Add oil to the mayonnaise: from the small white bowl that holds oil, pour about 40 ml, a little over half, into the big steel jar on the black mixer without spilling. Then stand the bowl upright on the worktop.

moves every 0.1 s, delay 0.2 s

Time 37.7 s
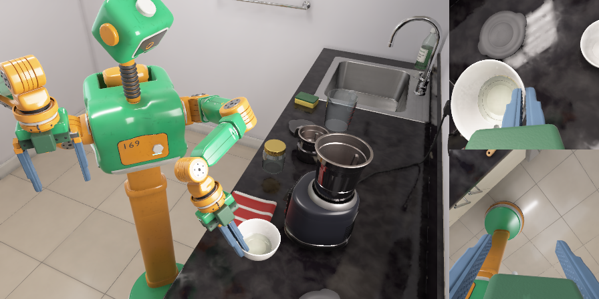C538 R419619386501600500406501466080e390585420 L511668377547586479426526438004e508611434

L496546501500501501500
L498540501
L499528502
L499517502
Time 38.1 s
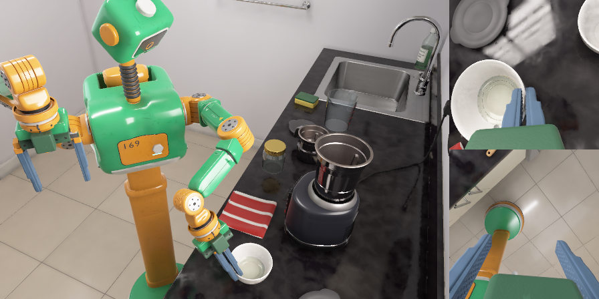C538 R419619386501600500406501466080e390585420 L508690376547586479425526438004e506622430

L500510502
L500506502
L500503502
L500500501
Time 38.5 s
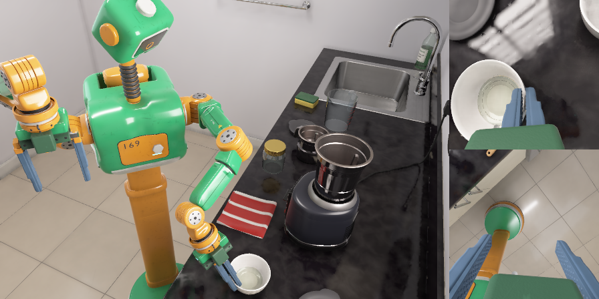C538 R419619386501600500406501466080e390585420 L508699376546586479425525439004e506627429

hold
hold
hold
L500500501500500500528
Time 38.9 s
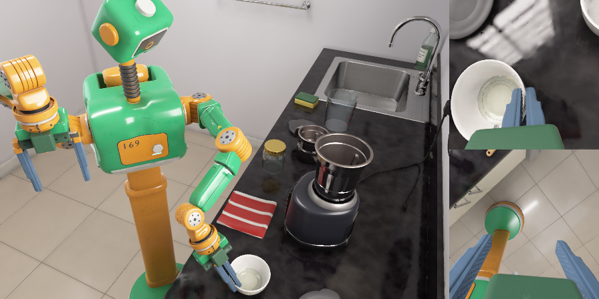C538 R418619386501600500406501466080e390585420 L508700376547586479425526439004e505628428

hold
hold
hold
hold
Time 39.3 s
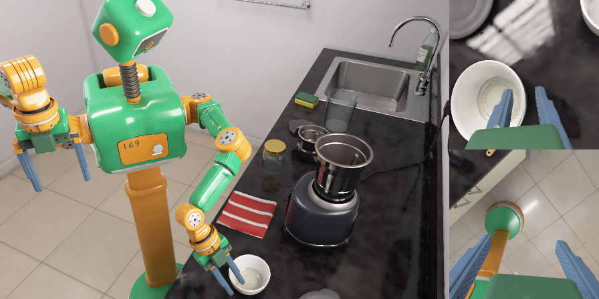C538 R419619386501600500406501466080e390585420 L508700376547586479425526439032e505628428

L498495503
L494488505499499501540
L489476507499499501540
L483465510500500500540
